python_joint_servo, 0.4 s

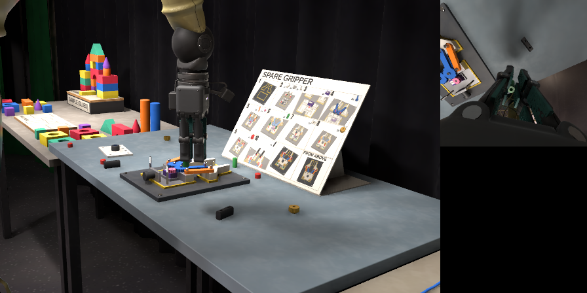R joints 157 8 -10 137 -13 -20 49, 498 -322 134, 0 -1 -100, -76 -65 1, 12. Torso joints 616. Base. Camera -122 -1125 408, 63 73 -25, 76 -65 2
arm.servo_j([2.748, 0.141, -0.179, 2.386, -0.219, -0.343, 0.851])
arm.gripper.move(0.012)
torso.move(0.616)
base.move(0.000, 0.000, 0.000)

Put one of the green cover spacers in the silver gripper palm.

arm.servo_j([2.700, -0.013, 0.006, 2.343, 0.027, -0.355, 1.093])
arm.gripper.move(0.000)
